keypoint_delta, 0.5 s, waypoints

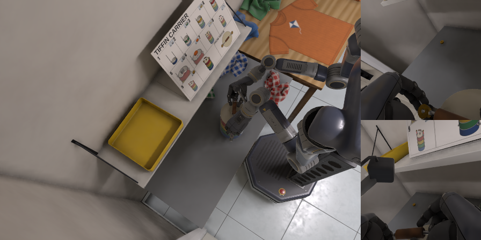R 101 1182 502, -22 44 -87, -97 -1 24, 9, tips 15 29 125, 15 64 125, 6 43 74, -10 40 66, -21 39 60. L 91 1227 399, 0 100 0, 78 0 63, 18, tips 14 -30 124, 24 -63 125, 7 -62 126, -10 -40 66, -21 -39 60. Base. Camera 1484, -12 93 34, 99 13 0

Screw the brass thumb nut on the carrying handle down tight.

R500500500504500499495500502t500501500i500500500m500500500r500500500l500500499 L500500500488500487512500514t502480494i499510497m499507496r500500495l501499495
